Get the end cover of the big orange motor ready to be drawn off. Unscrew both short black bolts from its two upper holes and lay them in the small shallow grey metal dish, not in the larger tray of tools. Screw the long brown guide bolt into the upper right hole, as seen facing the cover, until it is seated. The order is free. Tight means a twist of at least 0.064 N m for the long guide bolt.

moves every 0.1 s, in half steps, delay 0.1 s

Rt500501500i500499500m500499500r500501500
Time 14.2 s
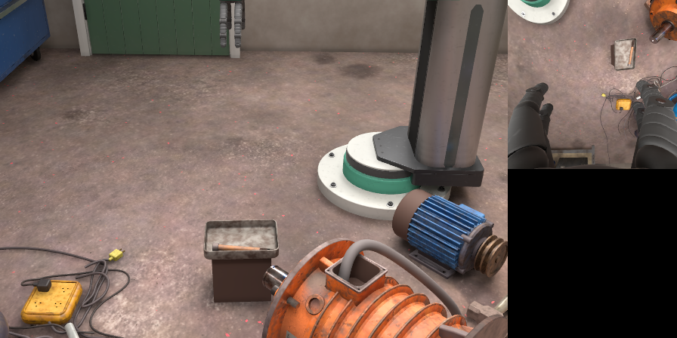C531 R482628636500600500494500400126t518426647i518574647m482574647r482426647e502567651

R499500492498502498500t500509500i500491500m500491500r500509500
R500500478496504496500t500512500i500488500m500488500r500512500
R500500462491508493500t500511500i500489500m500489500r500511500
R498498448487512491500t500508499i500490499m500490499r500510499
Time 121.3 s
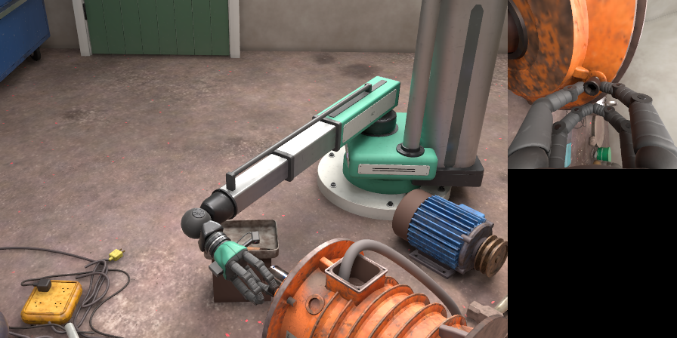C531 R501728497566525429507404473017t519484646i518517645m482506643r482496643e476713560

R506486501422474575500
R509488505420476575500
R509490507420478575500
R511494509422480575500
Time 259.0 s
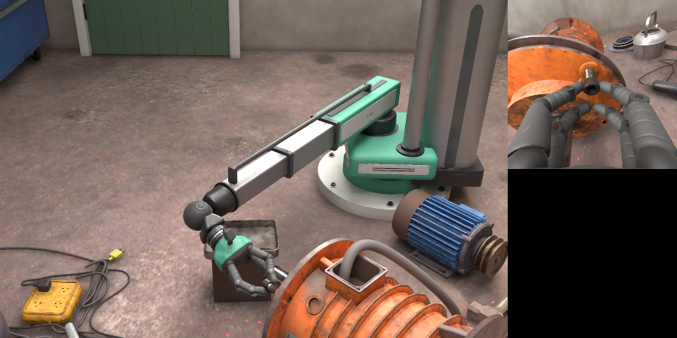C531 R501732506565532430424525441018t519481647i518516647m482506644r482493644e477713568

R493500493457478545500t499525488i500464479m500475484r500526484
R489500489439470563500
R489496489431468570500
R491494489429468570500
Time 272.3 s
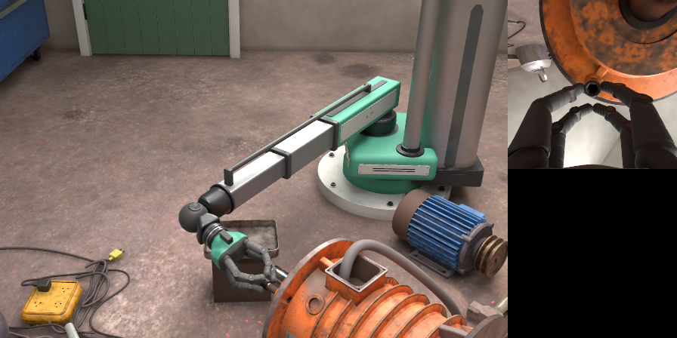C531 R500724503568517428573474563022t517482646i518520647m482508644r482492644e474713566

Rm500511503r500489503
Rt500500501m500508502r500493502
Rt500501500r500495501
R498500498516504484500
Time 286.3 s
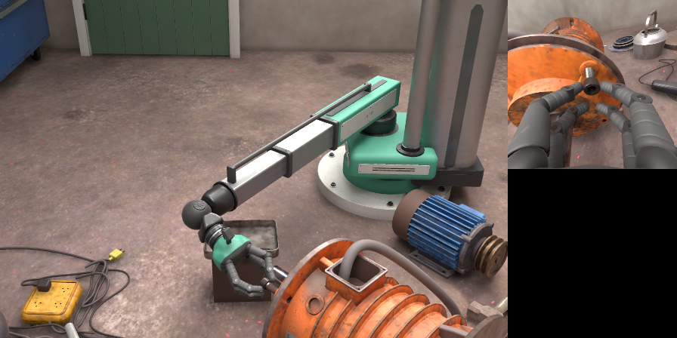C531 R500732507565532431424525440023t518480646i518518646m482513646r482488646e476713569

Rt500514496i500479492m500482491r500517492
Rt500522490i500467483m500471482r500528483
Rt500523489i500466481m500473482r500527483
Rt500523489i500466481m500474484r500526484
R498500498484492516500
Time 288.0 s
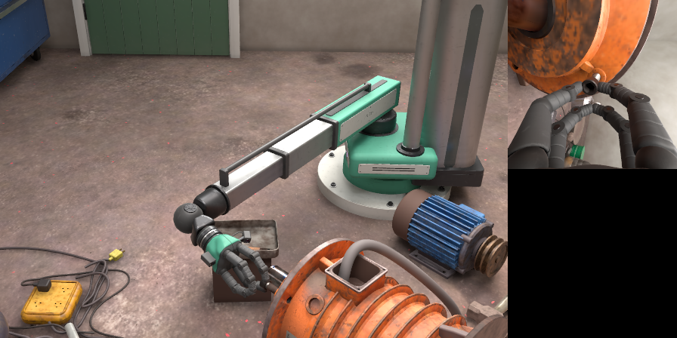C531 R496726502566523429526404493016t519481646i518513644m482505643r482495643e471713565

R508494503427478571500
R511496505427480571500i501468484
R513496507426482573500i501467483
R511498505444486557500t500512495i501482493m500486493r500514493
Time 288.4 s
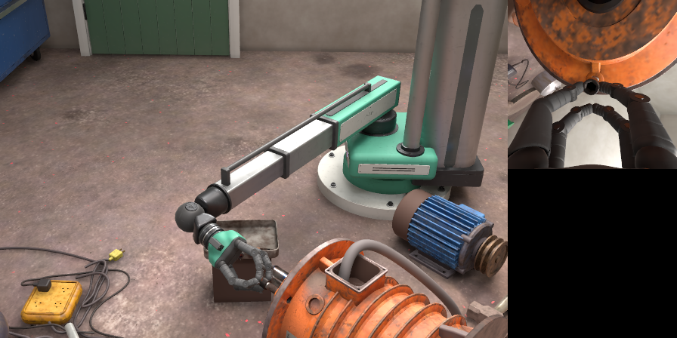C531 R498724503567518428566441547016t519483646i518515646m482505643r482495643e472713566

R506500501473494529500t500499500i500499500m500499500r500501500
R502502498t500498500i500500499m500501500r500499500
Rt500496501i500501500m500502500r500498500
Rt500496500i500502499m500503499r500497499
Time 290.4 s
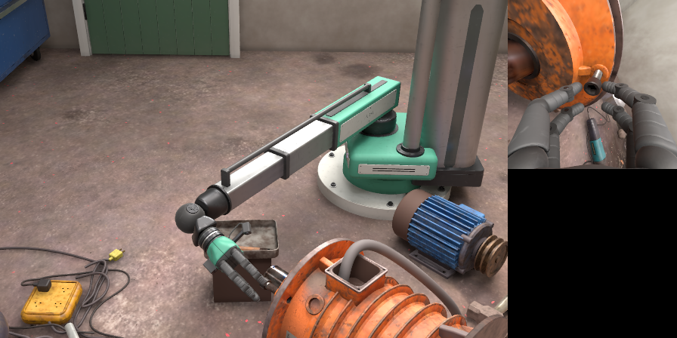C531 R497731503566529430469426440028t518478646i518522646m482522646r482479646e472713565

R509506511569532432500
R511504511569532432500
R511500511569532430500
R509498509552524444500
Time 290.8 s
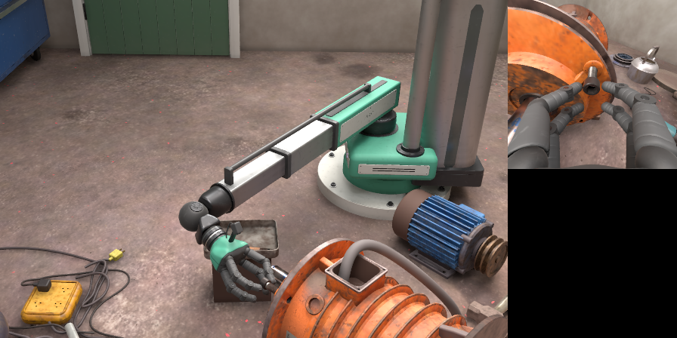C531 R499732506565531430429491430028t518478646i518522646m482522646r482479646e475713568

R505500506523512473500
hold
R500500500500500500500
hold
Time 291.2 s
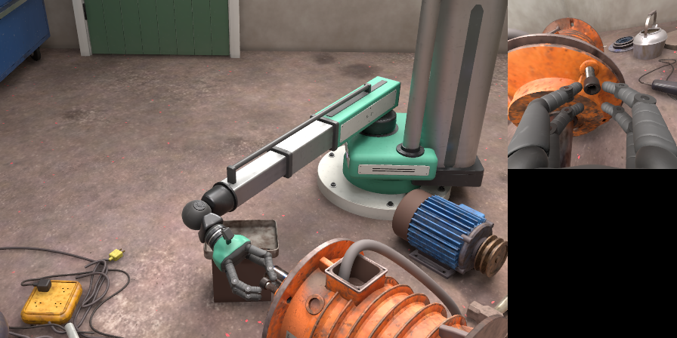C531 R500732507565531430424525441028t518478646i518522646m482522646r482479646e476713569

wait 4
Rt500505500i500496500m500495500r500504500
hold
hold
Rt500499500i500496500m500495500r500504500
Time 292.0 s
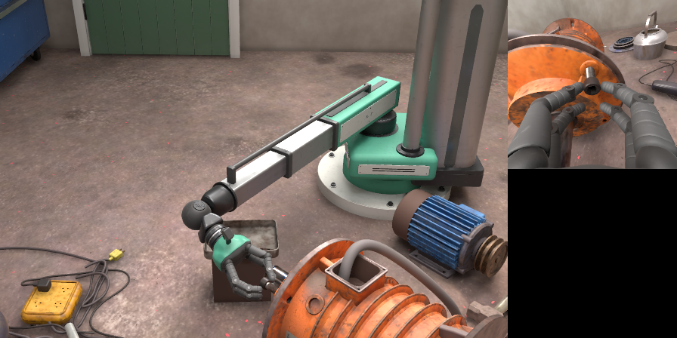C531 R500732507565531431424525440022t518481647i518519646m482518647r482481646e476713569

Rt500499500i500496500m500495500r500504500
Ri500501500m500495500r500504500
Rm500495500r500504500
Rr500504500
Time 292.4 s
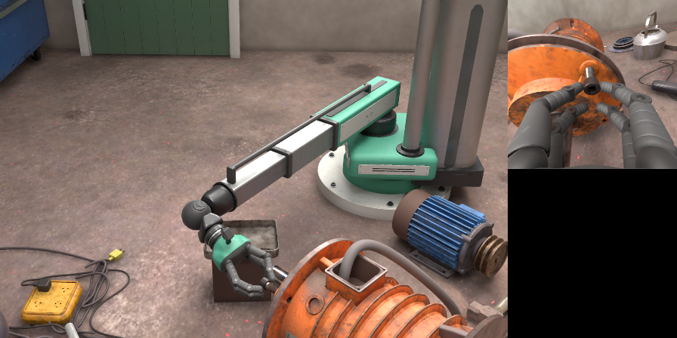C531 R500732507565531430424525440022t518480647i518518646m482513647r482485646e476713569

Rt500501500i500499500m500499500r500502500
Rt500510496i500486495m500488494r500512495
Rt500520492i500473489m500476487r500523488
Rt500525488i500466482m500469480r500530481
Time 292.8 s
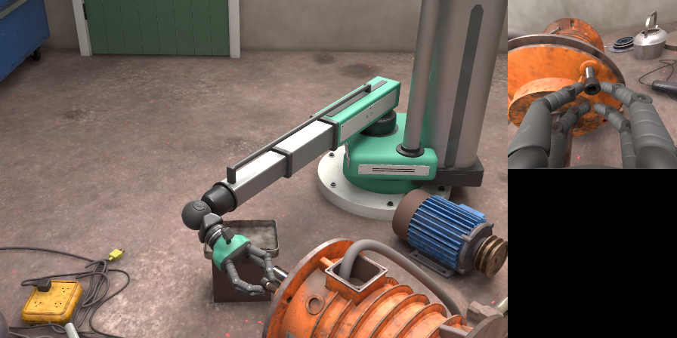C531 R500732507565531431424525440019t518482646i518517646m482506644r482492644e476713569

R496500496486492516500m500474483r500526484
R491500493459480545500t500524489i500467482m500474484
R489498489439472565500
R489496487431468570500
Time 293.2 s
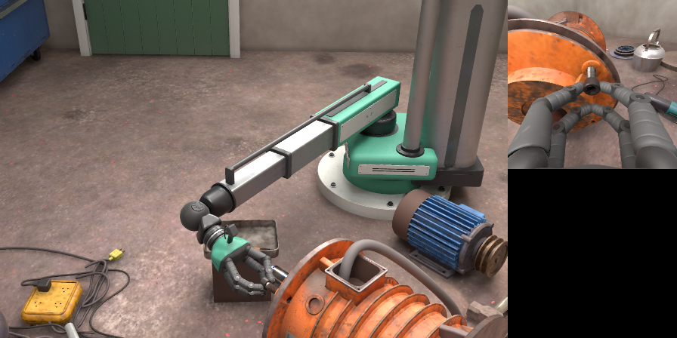C531 R499732506565531431428495431016t519483646i518515645m482504643r482494643e475713568

R491494489429468570500
R493492491429468568500t499526487i500469484
R495492491429468568500
R499490492427470569500i500470485
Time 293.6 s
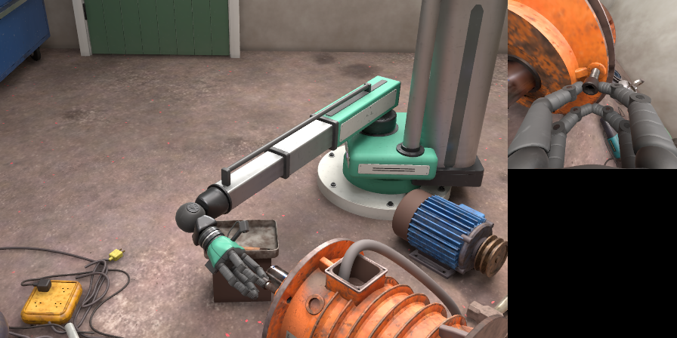C531 R496731503565529430465429439016t519482647i518514644m482504643r482494643e472713566

R501490494427472569500
R502490496425472569500
R504490498425472571500
R506490499427476571500
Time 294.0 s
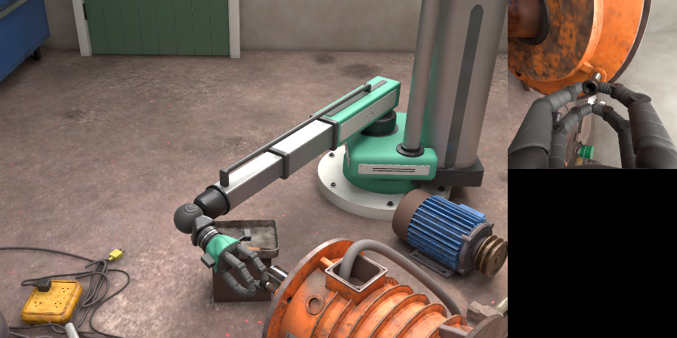C531 R496727502566523429519403487016t519482647i518514644m482504643r482494643e471713565

R508490501427478571500
R508490503426480573500
R511492505428480572500
R511494507428482574500
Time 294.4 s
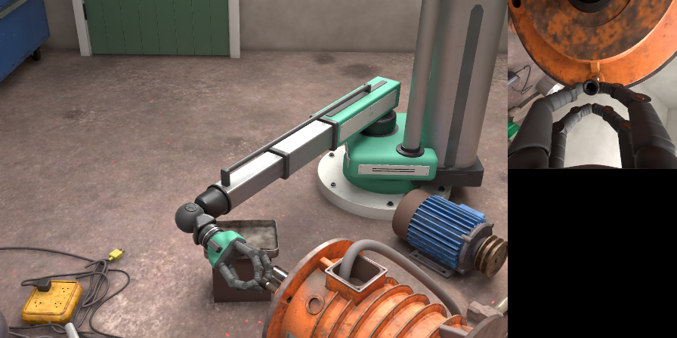C531 R498724503567518428562434542016t518483646i518515645m482504643r482494643e472713566

R509496505444486557500t500513495i500483494m500486493r500514493
R506500501473494527500t500499500i500499499m500499500r500501500
Rt500498500i500500499m500501500r500499500
R502502498t500496500i500501499m500502500r500498500
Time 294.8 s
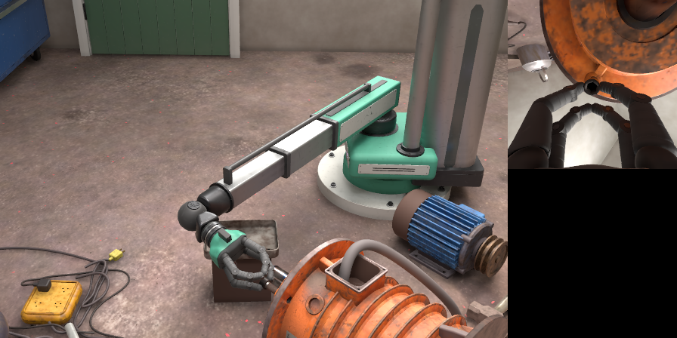C531 R499723504567517428574474562019t518482646i518517646m482505644r482493644e474713568

Rt500496500i500502499m500503499r500497499
Rt500495500i500504500m500510500r500491500
Rt500498500i500506501m500513502r500489502
Ri500506502m500512503r500490503
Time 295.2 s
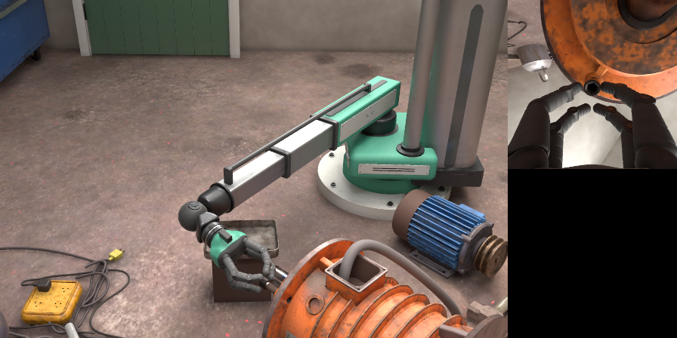C531 R499723504567517428574474562027t518477646i518520645m482511644r482487644e474713567

R498502498516504484500i500502501m500508502r500493502
R493504495545512455500i500499501m500505501
R489508491565516436500
R489510491573518431500
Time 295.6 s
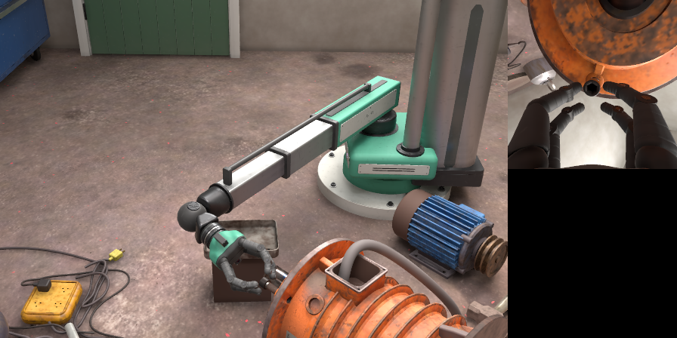C531 R498724503567518428568445549030t518477646i518523646m482521646r482479646e473713567

R491512495573522431500
R494514499575522431500
R496514500575524431500
R496516500575526433500
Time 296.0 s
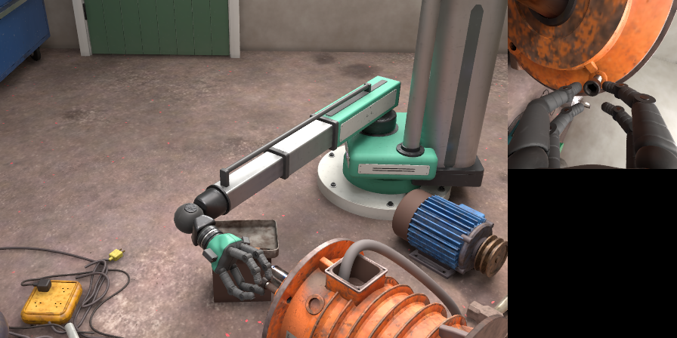C531 R496727502566523429529404496029t518477646i518522647m482522646r482478646e472713565

R498516504573526433500
R501514506573526433500
R503512510573528431500
R505510509571530432500
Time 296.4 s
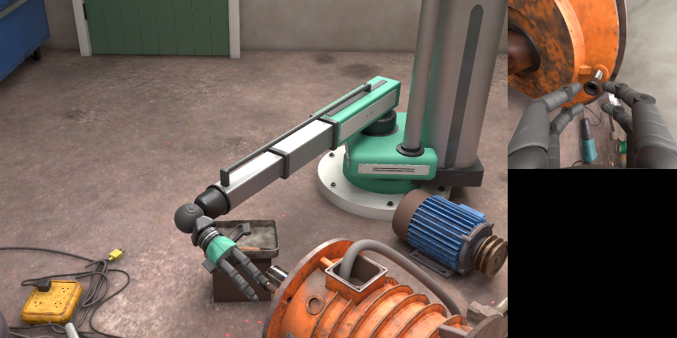C531 R496730503566529430475421444029t518477646i518522647m482522646r482478646e472713565

R507510511571532432500
R509508511571532432500
R511504513569532430500
R511500513567532430500
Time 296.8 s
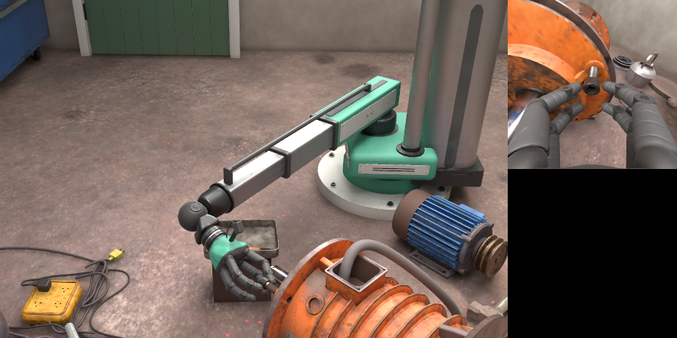C531 R498732505565532431432482429029t518477646i518522647m482522646r482478646e474713567

R509498509552524444500
R504500504525512473500
hold
hold
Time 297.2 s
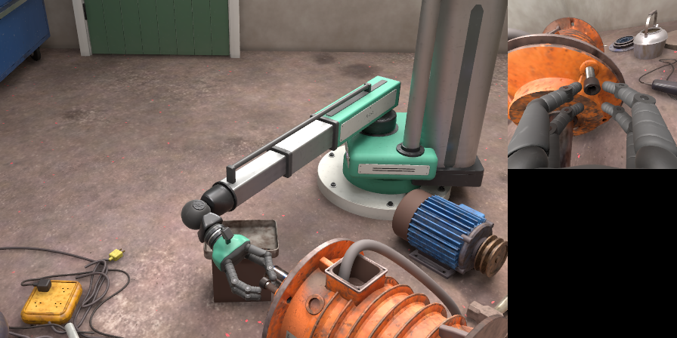C531 R500732507565532431424526440029t518477646i518522647m482522646r482478646e475713569

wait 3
Rt500504500i500495500m500496500r500504500
hold
Rt500504500i500495499m500496500r500504500
Rt500501500i500494499m500496500r500504500
Rt500499500i500495500m500496500r500504500
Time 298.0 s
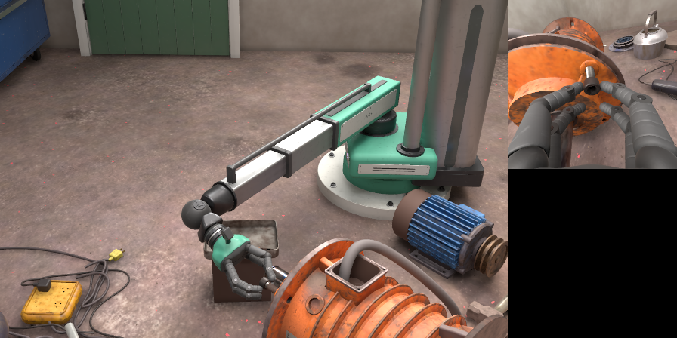C531 R500732507565532431424525440021t518481646i518518647m482518646r482482646e476713569

Ri500500501m500496500r500504500
Ri500501500m500496500r500504500
Rm500496500r500504500
Ri500497499m500499500r500500501
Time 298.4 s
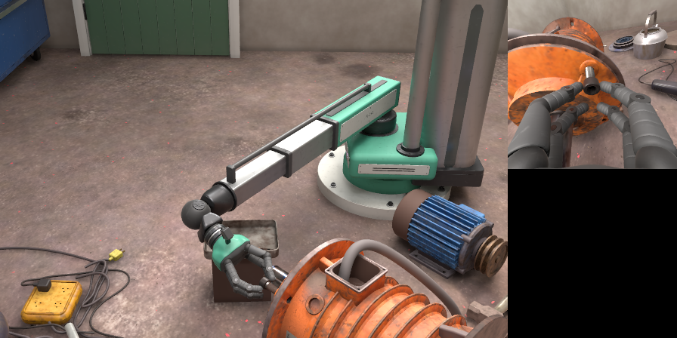C531 R500732507565532431424525440022t518479646i518518647m482514646r482487646e475713569

Rt500510497i500483494m500488495r500512495
Rt500519492i500471486m500476487r500524487
Rt500524488i500464479m500469481r500531480
R498500498484492516500t500523489i500465480m500475484r500525484
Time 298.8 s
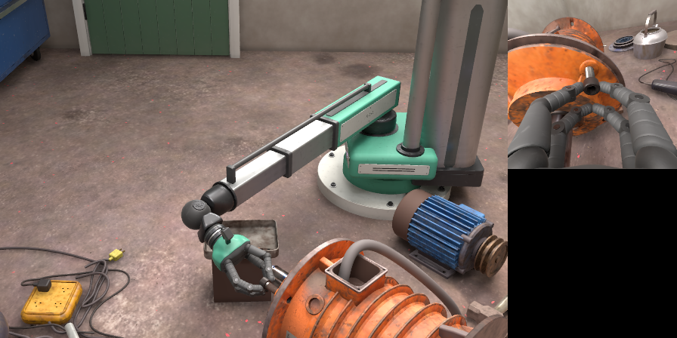C531 R500732507565532431424525440017t519482646i518515646m482505643r482495643e476713569

R491500493457480545500t500523489i500464480r500525485
R489498489439470563500
R489496489431468568500i500465480
R491494489429468570500
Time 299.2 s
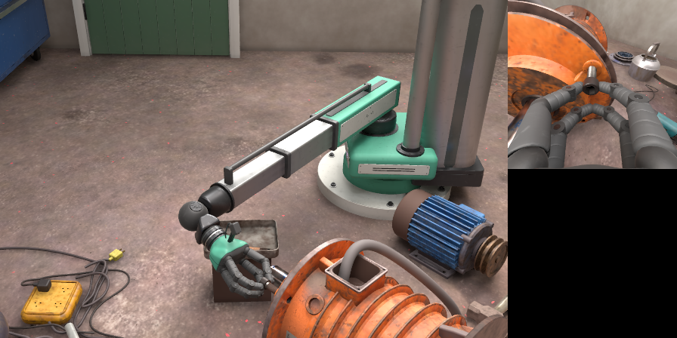C531 R498732505565531431434477428016t519482646i518514646m482505643r482495643e474713568

R495492489429468570500
R497492490427468569500i500467482
R499490492427468569500
R501490494427470571500
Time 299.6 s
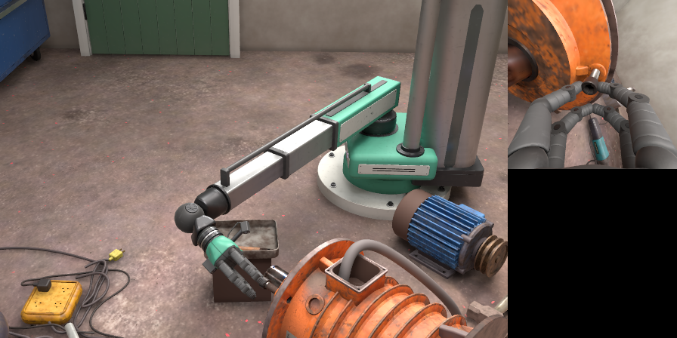C531 R496730503565527429477417448016t520481646i518513645m482505643r482495643e472713566

R504490496427472571500
R506490497427474571500t499525488i501468484
R506492499427476571500
R508492501425478571500
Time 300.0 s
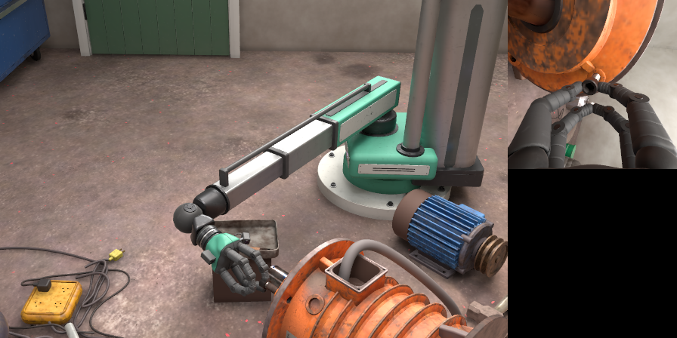C531 R496726502567521429532405501016t519481646i518513645m482505643r482495643e471713565

R508494503426478573500t499526487i501468484
R510496503428480572500
R511496505428482572500i501467482
R508498503444488557500t500512495i501481492m500487493r500513493
